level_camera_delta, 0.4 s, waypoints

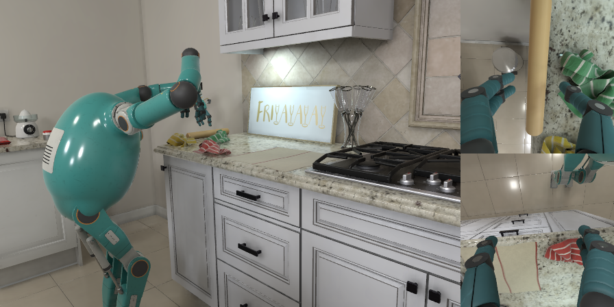R -156 128 1545, 0 100 0, -61 0 79, 126, tips 0 -75 146, 12 74 147, -12 74 147. L -159 239 2254, 21 96 16, 63 -1 -78, 72, tips 0 45 146, 12 -44 147, -12 -44 147. Base. Camera 1242, -1 19 98, 100 3 0

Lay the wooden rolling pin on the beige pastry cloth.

R500500500 L507528504500500500501t500501500i500500500m500500500
